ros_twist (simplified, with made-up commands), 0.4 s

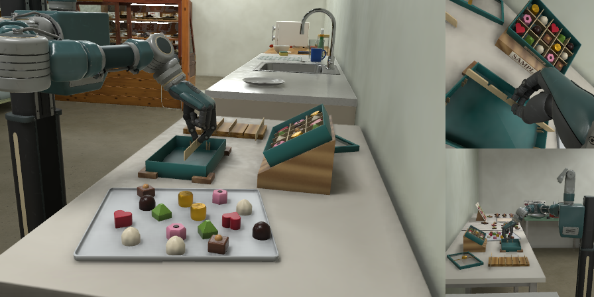R 486 -19 70, 0 1 -100, 96 29 0, 0, tips 15 38 124, 23 54 125, 6 53 125, -10 40 63, -21 40 56. Base. Camera 992 -927 352, -42 86 -29, 90 44 3

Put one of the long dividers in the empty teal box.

twist: {linear: {x: 0.000, y: -0.004, z: -0.020}, angular: {x: 0.02, y: 0.00, z: 0.05}}
gripper: {position: 0.000}
thumb: {thumb_x: 0.000, thumb_y: 0.000, thumb_z: 0.000}
index: {index_x: 0.000, index_y: 0.000, index_z: 0.000}
middle: {middle_x: 0.000, middle_y: 0.000, middle_z: 0.000}
ring: {ring_x: 0.000, ring_y: 0.000, ring_z: 0.000}
little: {little_x: 0.000, little_y: 0.000, little_z: 0.000}
cmd_vel: {linear: {x: 0.000, y: 0.000}, angular: {z: 0.000}}
